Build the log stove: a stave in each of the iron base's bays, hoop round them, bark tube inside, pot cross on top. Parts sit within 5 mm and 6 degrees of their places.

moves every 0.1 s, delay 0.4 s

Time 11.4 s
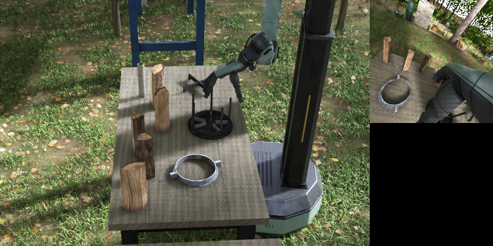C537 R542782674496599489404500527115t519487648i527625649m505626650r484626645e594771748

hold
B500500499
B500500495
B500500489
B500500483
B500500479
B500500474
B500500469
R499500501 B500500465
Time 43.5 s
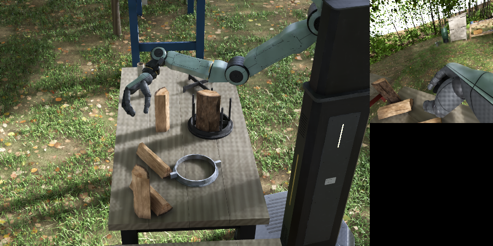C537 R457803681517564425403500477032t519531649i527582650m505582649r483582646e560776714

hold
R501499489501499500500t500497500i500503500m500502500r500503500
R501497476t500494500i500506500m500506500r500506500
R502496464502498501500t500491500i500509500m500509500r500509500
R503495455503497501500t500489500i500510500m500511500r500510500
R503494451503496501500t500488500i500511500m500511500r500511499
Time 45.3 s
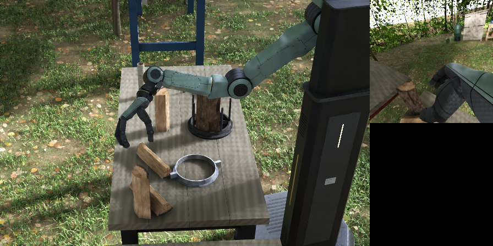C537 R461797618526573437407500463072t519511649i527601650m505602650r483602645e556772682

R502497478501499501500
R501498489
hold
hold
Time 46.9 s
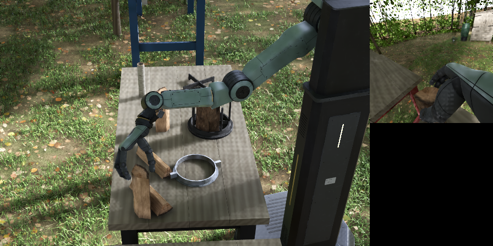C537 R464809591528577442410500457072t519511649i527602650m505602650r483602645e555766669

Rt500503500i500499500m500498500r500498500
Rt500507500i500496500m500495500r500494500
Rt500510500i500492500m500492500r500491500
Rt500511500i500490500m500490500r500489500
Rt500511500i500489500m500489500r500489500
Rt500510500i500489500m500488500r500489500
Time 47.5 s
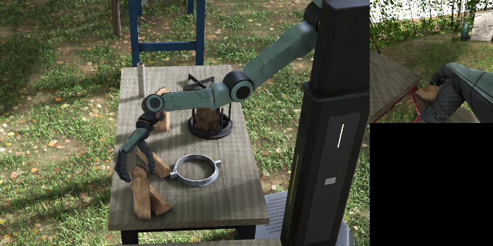C537 R463809591527577442409500458068t519513649i527600650m505600650r483600645e555766668

Rt501502500i500498500m500500499r500497500
Rt501514497i500495498m500498498
Rt502526494i500489497m501496498
Rt502528493i500486497m501493499
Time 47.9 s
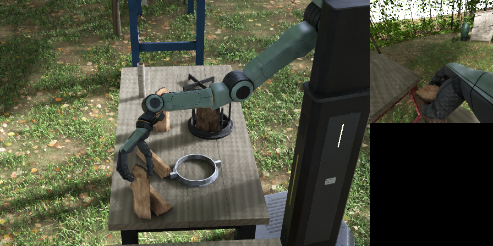C537 R463809591527577442409500458049t519521649i527589650m505590650r483587645e555766668

R500497500t502528493i499482497m500489498
R500487500m500488497r500496500
R500475500i499481496
R500465500m501488497
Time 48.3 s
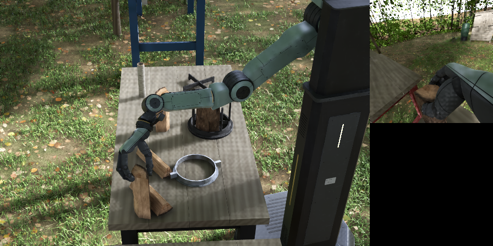C537 R463810591527577442409500458047t520525648i528590650m505592650r483587645e555766668

R500461503
R499462514500501500500r501496499
R498469528500502500500
R498480541499503500500
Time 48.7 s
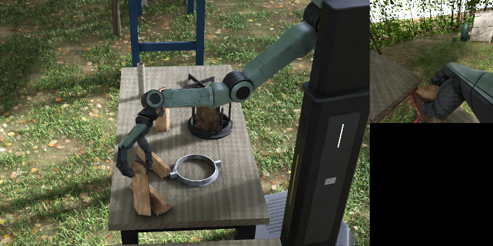C537 R463801590527577442409500458046t519524649i527589650m505591650r483585645e555766668

R498489551499503500500
R498496554500504499500
R497497554500504499500
R497499554500504500500
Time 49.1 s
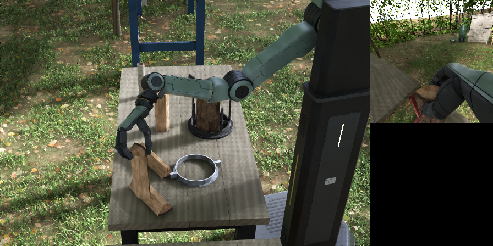C537 R462788602524577441408499461046t520524649i527589650m505590650r484585645e555769674

R497501555500504500500t501529492i500483496
R497501555500504499500
R497501555500504499500
R497501554500504500500
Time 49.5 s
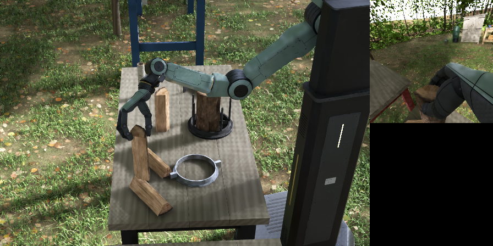C537 R461787625520577439405499467046t520524649i527589650m505590650r484584645e557774685

R498501554500504500500
R498501554501504500500
R498502554501504500500
R498501554500504500500
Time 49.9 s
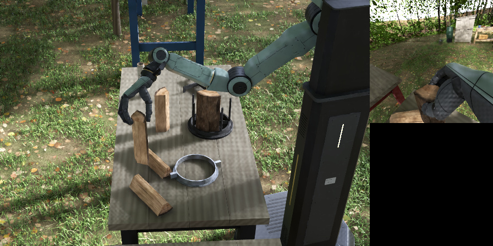C537 R460788650517576438403500474046t520524648i527588650m505590650r484584645e559777697

R498501554500504500500
R499502554500504500500
R500502554500504500500
R500501554500504500500
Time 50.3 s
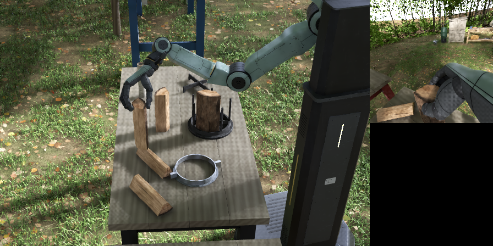C537 R459789674512577437402500480046t520524648i527588650m505590650r484584645e560778708

R501501554501504500500
R503502554501505500500
R505502554500505500500
R507502553500504500500
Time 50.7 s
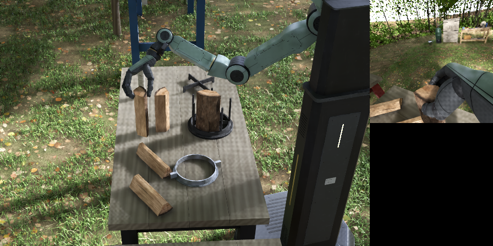C537 R458790698508576436401500487046t520524648i527588650m505590650r484584645e561776719

R510502553501504500500
R514502552501504499500
R517502551500504500500
R520502550500503500500
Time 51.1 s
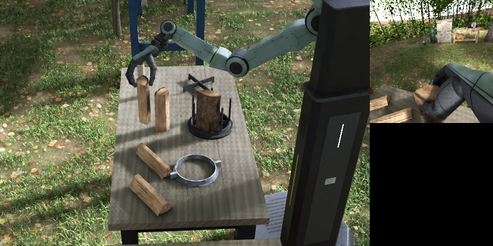C537 R460792722504577436400500493046t519524648i527588650m505590650r484584645e563773730

R523504549500503500500
R524504548501504500500
R525506547501503500500
R526508546500503500500
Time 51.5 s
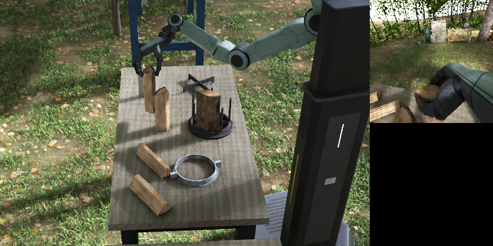C537 R467794745501577436400500499046t519524648i527588650m505590650r484585645e567771740

R525511544500503500500
R520520535500502499500
R513527523
R506525510501501500500
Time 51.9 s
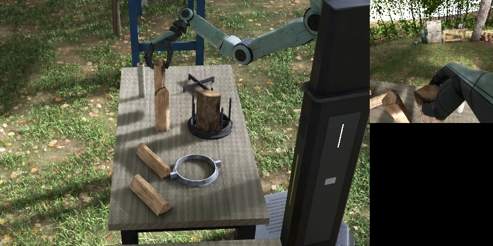C537 R478797767497577436400500505046t519523648i527588650m505590650r484585645e574771750

R502518503
R501509500
hold
hold
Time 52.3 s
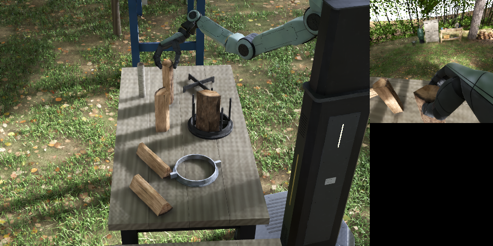C537 R484808778496577436400500507046t519523648i527588650m505590650r484585645e577769755

hold
R500500501500500500500t499529493
hold
R500500500
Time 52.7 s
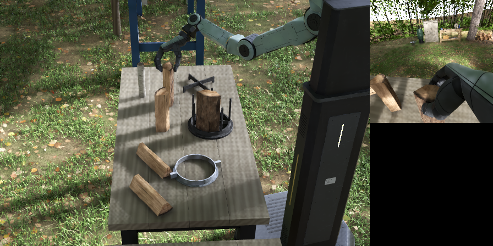C537 R484809778495577437400499507046t520524648i527588650m506590650r484584645e578770754

hold
R500499501
R500499501
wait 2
Rt500528493i500485497
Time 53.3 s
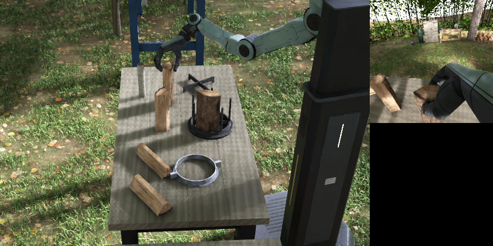C537 R484809778495577436400499507046t520523649i527588650m506590650r484584645e578770755

R500501499t500514498i500493499m500495499r500499500
R500503499500500500500t500499500i499500500m500500501r500501500
Ri500501500m500501500
R501503500500500499500
Rt499500500i500501500m500501499r500502500
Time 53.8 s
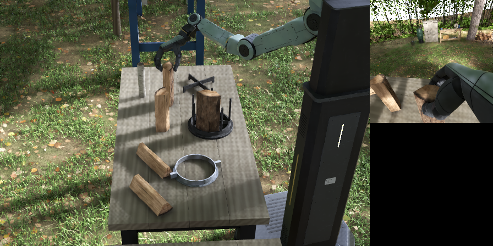C537 R484809778495577436400500507047t520523649i528588650m505590650r484584645e578770754

Rt500499500i500501500m500502500r500502500
Rt500495500i500505500m500505500r500506500
Rt500492500i500510500m500509500r500512500
Rt500490500i500512500m500510500r500515500
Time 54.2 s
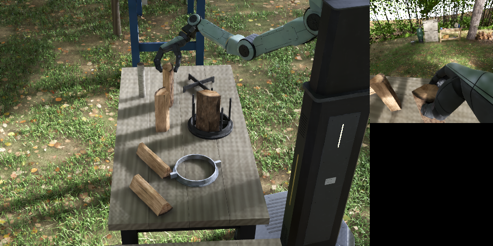C537 R484810778496577436400500507051t520521649i528590650m505592650r484585645e577770754

Ri500507500m500506500
Ri500502500m500502500
Rm500499500
hold
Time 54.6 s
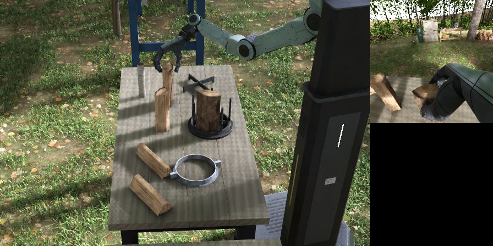C537 R485810778496577436400500507067t520514649i528600650m505600650r484597645e577770754

hold
R500493502
R500482504
R500471506
R501464507
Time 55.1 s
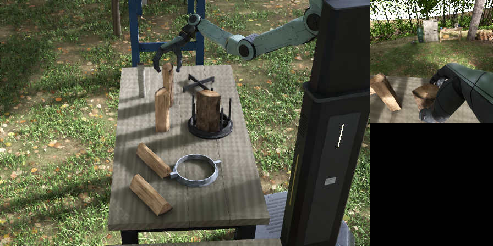C537 R485810778496577436400500507073t520510649i528602650m505602650r484602645e577770754

R501467507
R500475506
R500485503
R500494501
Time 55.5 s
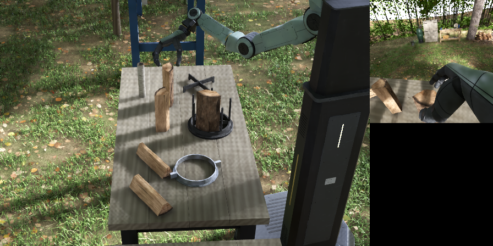C537 R485799780496577437400500507073t520510649i528602650m505602650r484602645e577767756

hold
hold
hold
B501500504
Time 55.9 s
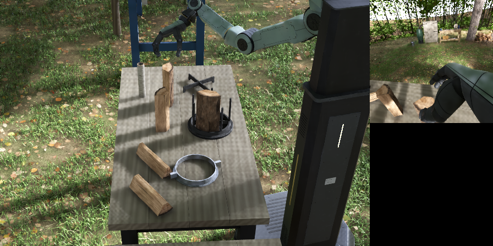C537 R485791782496577437400500507073t520510649i528602650m505602650r484602645e576764758

B505500515
B510500529
R499501499 B514501541
B517501549
R499501499 B519501553
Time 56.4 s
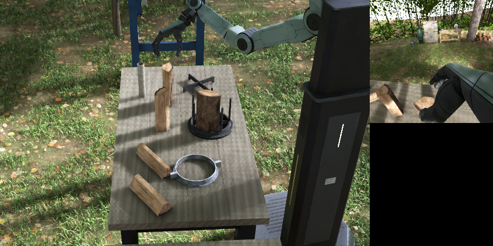C537 R484791781496577436400500506073t520510649i528602650m505602650r484602645e574764758

B519501554
B518501551
B515501543
R500499500 B511500532
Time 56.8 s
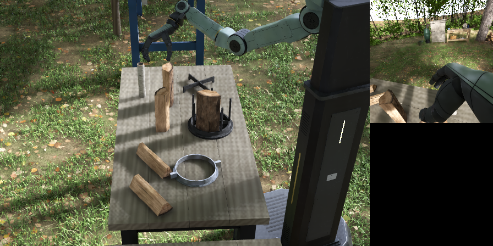C537 R469791765505577436400500493073t520510649i528602650m505602650r484602645e561764754

B507500520
B501500509
R502499502 B492500509
B480500519
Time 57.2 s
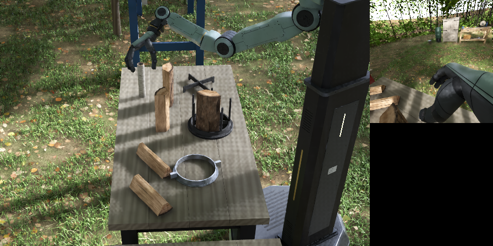C537 R455792746514577438402501478073t520510649i528602650m505602650r484602645e549764749

R501499497 B469499532
R500498494 B460499542
B452498549
R501499499 B447498554
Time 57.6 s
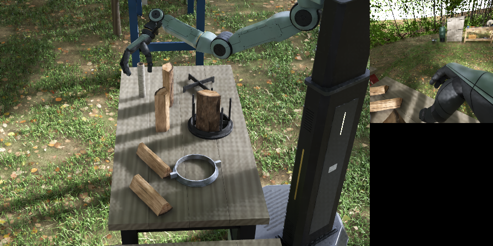C537 R454792739517577438403500475073t520510649i528602650m505602650r484602645e548764744

B445497556
B447497555
B450497551
B456498544
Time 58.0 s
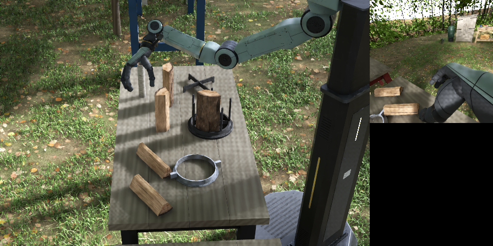C537 R460792698525577441408500462073t520510649i528602650m505602650r484602645e554764714

B464499535
R499500503 B474499525
B485499515
R498501503
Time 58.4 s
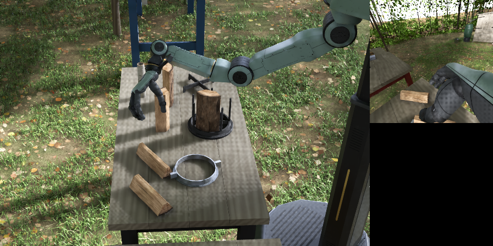C537 R476791650534577446415500447073t520510649i528602650m505602650r484602645e564764683

hold
R499501503
hold
hold
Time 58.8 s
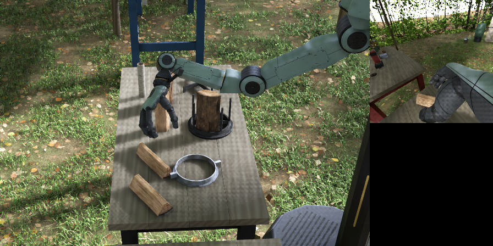C537 R485791632538577449419500441073t520510649i528602650m505602650r484602645e569764673

hold
hold
hold
hold
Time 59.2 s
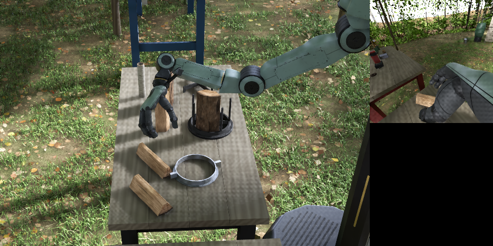C537 R484791633538577448419500441073t520510649i528602650m505602650r484602645e569764674

hold
R507505500502503502500
R514510501505507503500
R520514502506509503500
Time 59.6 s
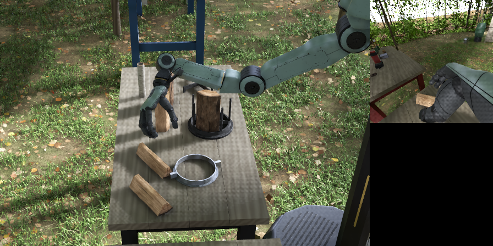C537 R484792633538577448419500441073t520510649i528602650m505602650r484602645e569764674

R522514501506510504500
R522515501506510503500
R524517501508511503500
R527520501509512504500
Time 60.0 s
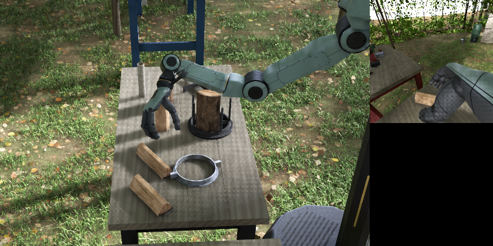C537 R488794634531581450415501447073t520510649i528602650m505602650r484602645e578776672

R531522501510514503500
R534523501512516503500
R535526501514517503500
R537528500514517501500
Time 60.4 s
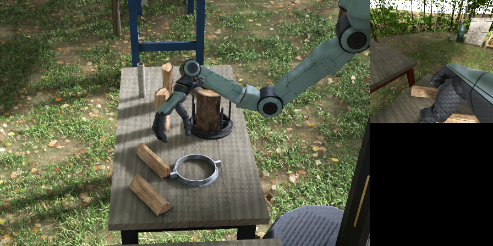C537 R498802635518588455407500463073t520510649i528602650m505602650r484602645e595791668

R538529500515518500500
R538531501516519500500
R538533501515518499500
R536535500514517497500
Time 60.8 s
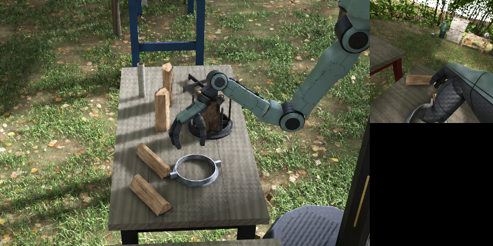C537 R513813636503595470401500488073t520510649i528602650m505602650r484602645e618803662

R528536500512514497500
R514534500507507498500
R505531499502502499500
R503530499
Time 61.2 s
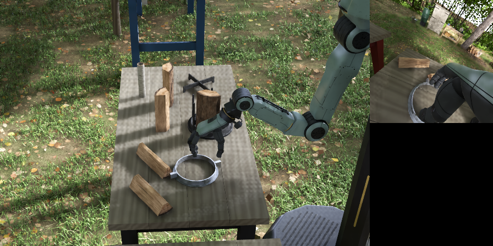C537 R530827637498600491402500517073t520510649i528602650m505602650r484602645e638809659

R504527499
R507525498
R512520497
R520509495
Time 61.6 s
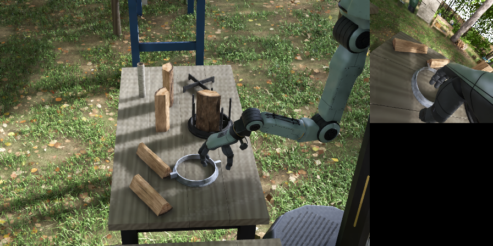C537 R536842637500600500404500527072t520510649i528602650m505602650r484602645e644809660

R526502493
R527499492
R527500492
R527500493i500498500
